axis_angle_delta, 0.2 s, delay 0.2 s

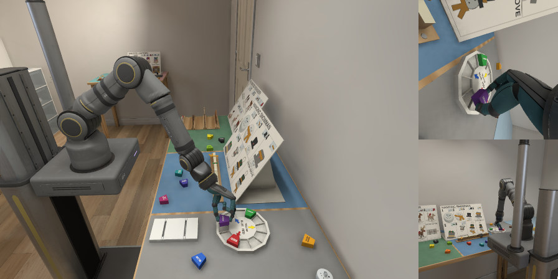R 531 -182 830, -2 -51 -86, 100 -4 0, 17, tips 13 17 105, 13 56 105, 6 38 53. Base. Camera 484 -692 1386, 0 88 -47, 100 -2 -2

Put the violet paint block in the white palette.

position: 0.0 0.0 -0.2; rotation: -0.22 -0.84 -0.50 0.1; gripper: 0.1; thumb: 0.1 1.5 -0.3; index: 0.2 -1.4 -0.4; middle: 0.0 0.0 0.0
base: 0.0 0.0 0.0
